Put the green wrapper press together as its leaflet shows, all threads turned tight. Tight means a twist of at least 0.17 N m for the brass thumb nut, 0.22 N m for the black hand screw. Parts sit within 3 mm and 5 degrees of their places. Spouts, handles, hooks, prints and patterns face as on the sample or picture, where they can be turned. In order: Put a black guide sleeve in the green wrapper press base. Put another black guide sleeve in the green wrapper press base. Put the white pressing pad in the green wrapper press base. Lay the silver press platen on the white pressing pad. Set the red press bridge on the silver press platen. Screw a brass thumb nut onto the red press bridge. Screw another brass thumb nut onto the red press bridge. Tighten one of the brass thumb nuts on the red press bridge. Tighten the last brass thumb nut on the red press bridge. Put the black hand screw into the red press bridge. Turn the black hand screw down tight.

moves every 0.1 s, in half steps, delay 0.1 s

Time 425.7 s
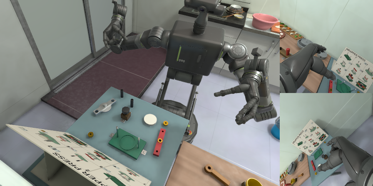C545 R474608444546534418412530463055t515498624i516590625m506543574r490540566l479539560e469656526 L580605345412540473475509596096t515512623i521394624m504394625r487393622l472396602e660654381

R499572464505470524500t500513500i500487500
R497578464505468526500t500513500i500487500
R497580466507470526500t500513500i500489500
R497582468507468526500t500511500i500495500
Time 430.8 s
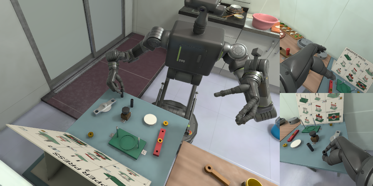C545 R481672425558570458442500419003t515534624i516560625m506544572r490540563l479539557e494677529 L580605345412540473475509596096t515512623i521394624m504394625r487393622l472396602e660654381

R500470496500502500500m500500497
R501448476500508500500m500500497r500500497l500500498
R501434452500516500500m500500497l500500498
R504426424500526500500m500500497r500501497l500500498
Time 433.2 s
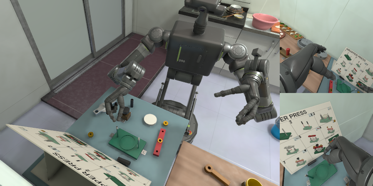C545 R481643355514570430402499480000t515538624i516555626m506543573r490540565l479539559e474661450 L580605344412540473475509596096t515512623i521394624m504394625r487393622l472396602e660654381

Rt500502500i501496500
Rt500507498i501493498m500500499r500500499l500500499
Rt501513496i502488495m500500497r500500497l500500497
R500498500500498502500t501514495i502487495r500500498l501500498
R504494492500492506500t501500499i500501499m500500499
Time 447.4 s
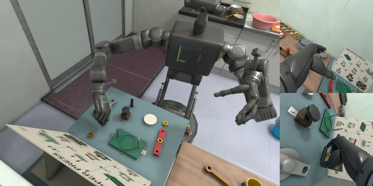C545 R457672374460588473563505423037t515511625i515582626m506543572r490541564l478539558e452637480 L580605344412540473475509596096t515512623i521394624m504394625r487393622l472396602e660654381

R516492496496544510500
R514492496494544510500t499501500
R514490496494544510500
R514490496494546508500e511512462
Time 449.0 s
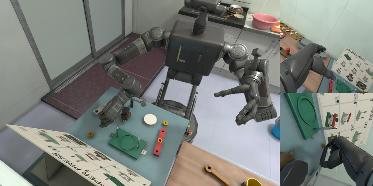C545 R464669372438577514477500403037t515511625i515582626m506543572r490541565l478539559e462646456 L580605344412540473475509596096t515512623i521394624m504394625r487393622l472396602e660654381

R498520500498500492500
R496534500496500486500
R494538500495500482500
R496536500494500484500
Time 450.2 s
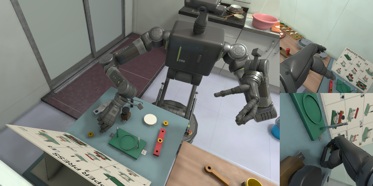C545 R463680371448585511477498403037t514512625i515582626m506543572r490541565l478539559e461649461 L580605344412540473475509596096t515512623i521394624m504394625r487393622l472396602e660654381

hold
Rt499500500i501500500
R502498502t500499500i500501500
Rt500498500i500502500
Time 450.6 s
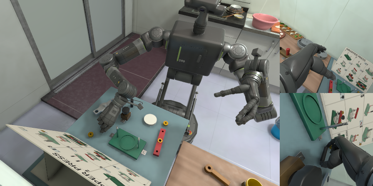C545 R463680371448585511477498403037t514511625i516583626m506543572r490541565l478539559e461649461 L580605344412540473475509596096t515512623i521394624m504394625r487393622l472396602e660654381

Rt500497500i499503500
Rt500496500i500504500
Rt500491500i500508500m500500501
Rt501491500i500509500r500500501
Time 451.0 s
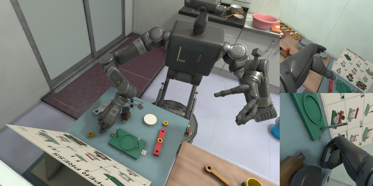C545 R463680371448585511477498403042t514508625i515586626m506543572r490541565l478539559e461649461 L580605344412540473475509596096t515512623i521394624m504394625r487393622l472396602e660654381

Rm500500501l501500501
Rm500500501
Rt500498500r500499501
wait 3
R500482502t500505500i500495500
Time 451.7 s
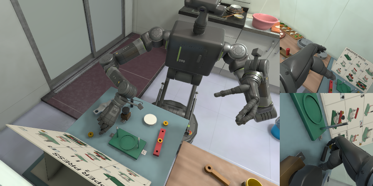C545 R463680371448585511477498403055t515499625i515594626m506543574r490540566l479539560e461649461 L580605344412540473475509596096t515512623i521394624m504394625r487393622l472396602e660654381

R502468502t500510500i500490500
R502460502500492500500t500511500i500489500
R502470504500482502500t500510500i500489500
R500478508500470502500t500510500i500489500
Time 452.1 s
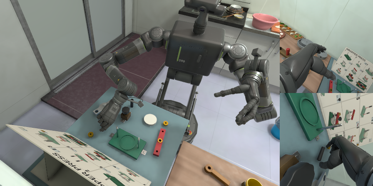C545 R463675371448585509480498402041t515508625i515584626m506543574r490540566l479539560e461648461 L580605344412540473475509596096t515512623i521394624m504394625r487393622l472396602e660654381

R502484510498462502500t500509500i500489500
R502488512498458502500t500509500i500495500
R502490512498458504500t500499500i500497500
R502490512498458504500t501504499i501492499m500500499r500500499l500500499
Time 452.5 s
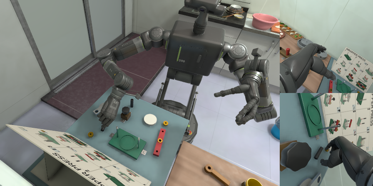C545 R463673372446584496504497400025t515519625i515574626m506543574r490540566l479539560e457645468 L580605344412540473475509596096t515512623i521394624m504394625r487393622l472396602e660654381

R502490512498458504500t500502500i500498500m500500501r500501500l499500500
R502490514498458502500t500505499i500496499m499500500l500501500
R502492514498458502500t500502500i499503500m500500501l500500501
R502492514498458502500
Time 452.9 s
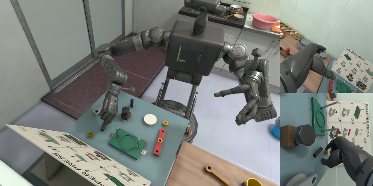C545 R463671374447582480531497405020t515521624i516569625m506543574r490541566l479539559e454641477 L580605344412540473475509596096t515512623i521394624m504394625r487393622l472396602e660654381

R502492514498456504500r500499500
R500492514498458504500
R500492514498458502500
R500494514500458502500
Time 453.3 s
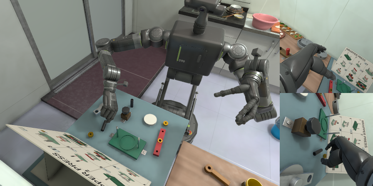C545 R464670376452581465555497417021t515522624i515572625m506543574r490540566l479539560e452636485 L580605344412540473475509596096t515512623i521394624m504394625r487393622l472396602e660654381

R500492514500458504500
R500494514498458504500
R500492514498458504500
R500494514498458502500
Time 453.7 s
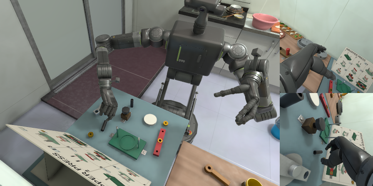C545 R464669378463579452578498437021t515522624i515572625m506543574r490540566l479539560e451632491 L580605344412540473475509596096t515512623i521394624m504394625r487393622l472396602e660654381

R500492514498456504500
R500496514498456504500
R500496514498456504500
R500496514498458502500e500504488
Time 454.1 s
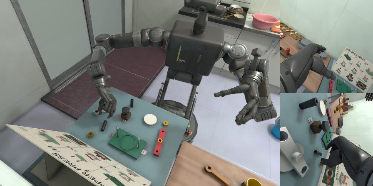C545 R464668380475578443591499458021t515522624i515572625m506543574r490540566l479539560e451632492 L580605344412540473475509596096t515512623i521394624m504394625r487393622l472396602e660654381

R500496512498460502500e500504486
R500498510498466504500
R502502508500476502500
R502500506500488502500
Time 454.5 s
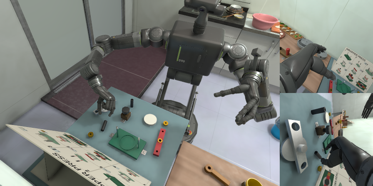C545 R464668382489577437598500482021t515522624i515572625m506543574r490540566l479539560e451633489 L580605344412540473475509596096t515512623i521394624m504394625r487393622l472396602e660654381

hold
hold
R502514494
R500530486
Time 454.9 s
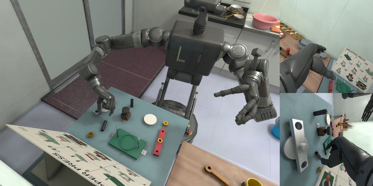C545 R464669382490577437599500484021t515522624i515572625m506543574r490540566l479539560e451634489 L580605344412540473475509596096t515512623i521394624m504394625r487393622l472396602e660654381

R501546480
R499546478
R501538480500502500500
R500526486
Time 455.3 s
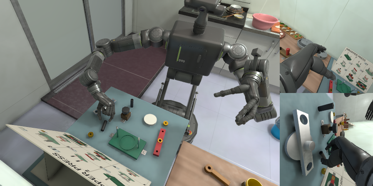C545 R464678377490577437599500484021t515522624i515572625m506543574r490540566l479539560e452638485 L580605344412540473475509596096t515512623i521394624m504394625r487393622l472396602e660654381

R500512494
hold
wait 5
R504496500
hold
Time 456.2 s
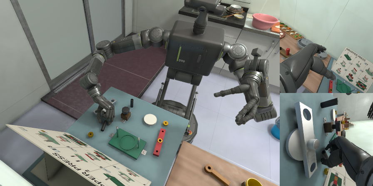C545 R463680377489577437599500483021t515522624i515572625m506543574r490540566l479539560e453639484 L580605344412540473475509596096t515512623i521394624m504394625r487393622l472396602e660654381

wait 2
R502498500t500503500i500498500
R502500500t500505500i500496500
Ri500496500
Rt500504500i500495500
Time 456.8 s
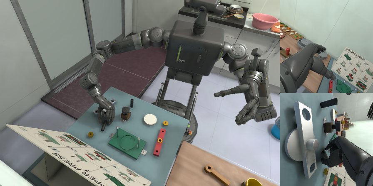C545 R464680376489577437599500483017t515525624i515569625m506543574r490540566l479539560e453640484 L580605344412540473475509596096t515512623i521394624m504394625r487393622l472396602e660654381

Rt500504500i500495500
Rt500504500i500495500
Rt500504500i500495500
Rt500504500i501495500
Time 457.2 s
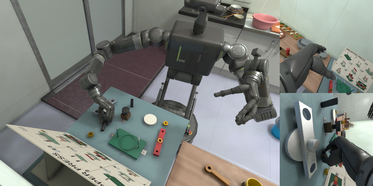C545 R464680376489577437599500483010t515530624i515564625m506543574r490540566l479539560e453640484 L580605344412540473475509596096t515512623i521394624m504394625r487393622l472396602e660654381

Rt500504500i501495500
Rt500504500i501495500
Rt500501499i500498499
Rt500505498i500494498m500500498r500501499l500500499
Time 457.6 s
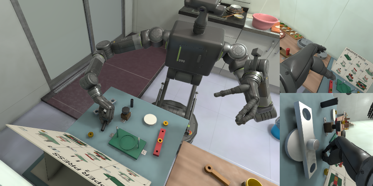C545 R464680376489577437599500483005t515532625i516561626m506543574r490540566l479539560e453640484 L580605344412540473475509596096t515512623i521394624m504394625r487393622l472396602e660654381

Rt501510497i501490496m500500497r500500497l501500497
Rt501506498i501495498
R502486502m500500497r500500497
R502476502t500506499i501495499m500500497r500500497l500500497
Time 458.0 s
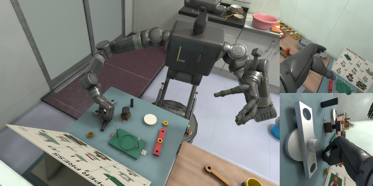C545 R464680376489577438599500483004t515533624i516559625m507544572r490540564l479539558e453640484 L580605344412540473475509596096t515512623i521394624m504394625r487393622l472396602e660654381

R500466502m500500497
R502470500t500505499m500500497r500500497
R502478500m500500497l500501498
R502490500
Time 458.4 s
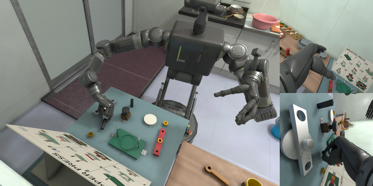C545 R464676376489577437599500483004t515533624i516560626m507544569r491540561l479539555e452638484 L580605344412540473475509596096t515512623i521394624m504394625r487393622l472396602e660654381

Rm500501498r499501499
hold
hold
R504484500500506494500m500500499r500501499l500501499
R504474498502512488500
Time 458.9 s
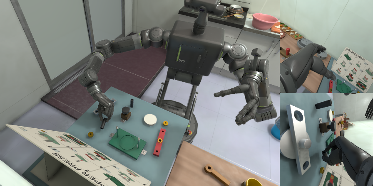C545 R464675376489577438599500483005t515532624i516560625m507545566r490541559l478540553e452638484 L580605344412540473475509596096t515512623i521394624m504394625r487393622l472396602e660654381

R504466494505522478500
R506468494507526472500e496488502
R508470492507530468500
R506472492507532468500
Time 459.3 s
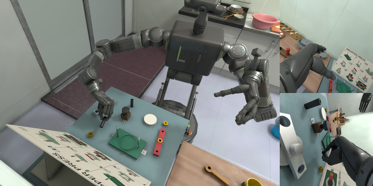C545 R464670375492581441594487470005t515532624i516560625m507545565r490541558l478541553e452636485 L580605344412540473475509596096t515512623i521394624m504394625r487393622l472396602e660654381

R508474490507532468500
R508476492507532468500
R508476492507532468500
R508474492507532468500
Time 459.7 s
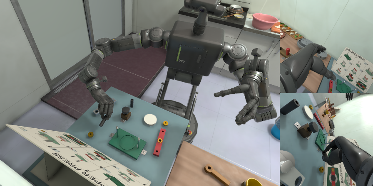C545 R466665374498584446582470450005t515532624i516560625m507545565r490541558l478541553e451635486 L580605344412540473475509596096t515512623i521394624m504394625r487393622l472396602e660654381

R508474490507532468500
R508474490507530468500
R510476490507530468500
R508476490507532470500
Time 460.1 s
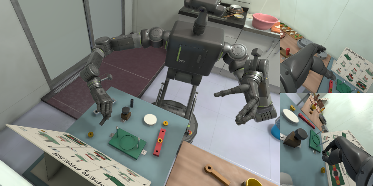C545 R467662372504586450565459436005t515532624i516560625m507545565r490541558l478541553e451634487 L580605344412540473475509596096t515512623i521394624m504394625r487393622l472396602e660654381

R510476490507532470500
R508476490507532468500
R510478490507532468500
R510478488507532468500
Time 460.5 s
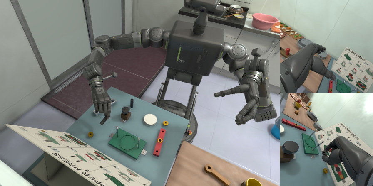C545 R469657370513587452538451421005t515532624i516560625m507545565r490541558l478541553e451632488 L580605344412540473475509596096t515512623i521394624m504394625r487393622l472396602e660654381

R510476488507532468500
R510476488507532468500
R510478490507530468500t502506498r500501500
R510478490507532468500e498484496
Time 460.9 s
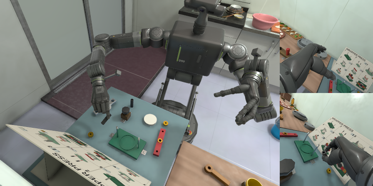C545 R471654367521586453511450414005t515532624i516560625m507545565r490541558l478541553e450630488 L580605344412540473475509596096t515512623i521394624m504394625r487393622l472396602e660654381

R510480490507532468500
R510476488507532468500
R512480490507532466500
R510478488507532466500
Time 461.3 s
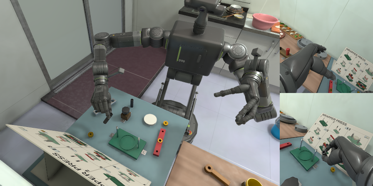C545 R472650366528583452487454412005t516533624i516560626m507545565r490542558l478541553e450628487 L580605344412540473475509596096t515512623i521394624m504394625r487393622l472396602e660654381

R510480488507532468500t500505499
R512480488509532468500
R512482488509532468500
R512480488507532468500
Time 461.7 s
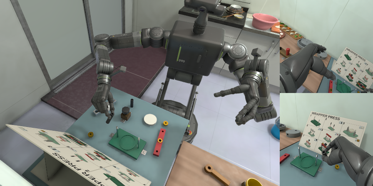C545 R474647363535579449457465417005t516532624i516560626m507545565r490542558l478541553e450630484 L580605344412540473475509596096t515512623i521394624m504394625r487393622l472396602e660654381

R512480488507532468500
R512480488507532468500
R514482488507532468500
R514482486507532468500
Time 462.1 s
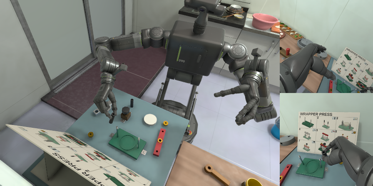C545 R477643360540573445435480427005t516532624i516560626m507545565r490542558l478541553e451632478 L580605344412540473475509596096t515512623i521394624m504394625r487393622l472396602e660654381

R516484484507530468500e507504460
R519486483507528470500e507502458
R516500486505520478500
R512512490502512488500
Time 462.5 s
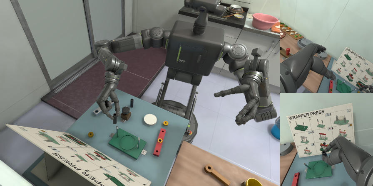C545 R479641357543568440421496438005t516532624i516560626m507545565r490542558l478541553e452632473 L580605344412540473475509596096t515512623i521394624m504394625r487393622l472396602e660654381

hold
R502506500
hold
hold
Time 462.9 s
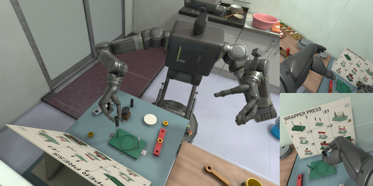C545 R480643356543566439418501443005t516532624i516560626m507545565r490542558l478541553e453634471 L580605344412540473475509596096t515512623i521394624m504394625r487393622l472396602e660654381

hold
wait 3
R500508502
R500516504498500500500
R502522504
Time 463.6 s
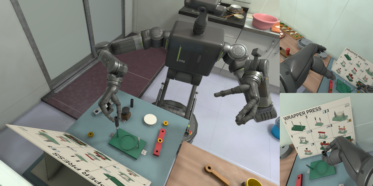C545 R480644356543566439418501443005t516532624i516560626m507545565r490542558l478541553e453634471 L580605344412540473475509596096t515512623i521394624m504394625r487393622l472396602e660654381

R502524502
R502536500
R502556502t498506499i500494498
R502570500r500500499
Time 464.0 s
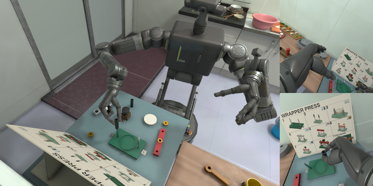C545 R480650356543566438418500443005t516532624i516559625m507545565r490542558l478541553e453636473 L580605344412540473475509596096t515512623i521394624m504394625r487393622l472396602e660654381

R502578502i501494498
R502574502t500508498i501493498m500500499l500500499
R502556502t500506498i501494498e504516508
R502538502
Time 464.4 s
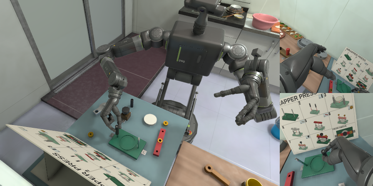C545 R480663356544566438418500443005t515533624i516559625m507545565r490542558l478541552e454641474 L580605344412540473475509596096t515512623i521394624m504394625r487393622l472396602e660654381

R500524502l501500501
Rm500500501
R500504502
hold
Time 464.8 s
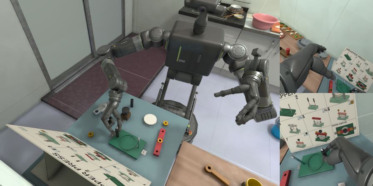C545 R480668356543566438418500443005t515533624i516560625m507545565r490542558l479541553e455643475 L580605344412540473475509596096t515512623i521394624m504394625r487393622l472396602e660654381

hold
R502496502
Rt500503499i500497499
R502494502t500499500i500499500
Ri500501500
Rt500498500i500501500
R500496502t500498500i500502500
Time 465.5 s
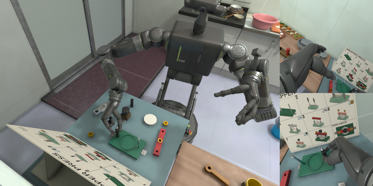C545 R480668356543566438418500443007t515531624i515561626m507545565r490542558l479541553e455643475 L580605344412540473475509596096t515512623i521394624m504394625r487393622l472396602e660654381

Rt500497500i500503500
Rt500492500i499509500m500499503r500499502l500499502
Rt500492500i499509500m500499505r500497503l500500503
Rm500501504r500498506l500499503
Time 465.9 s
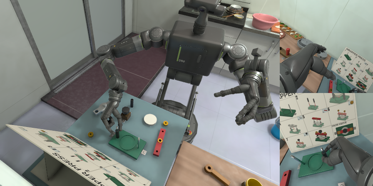C545 R480668356543566438418500443014t515526624i515567625m507544567r490542559l479540554e455643475 L580605344412540473475509596096t515512623i521394624m504394625r487393622l472396602e660654381

Ri500503500m499501504l500500503
R502496502m499500502
R498486508m500500502r500500502l500500502
R494470516m500500502r500500502
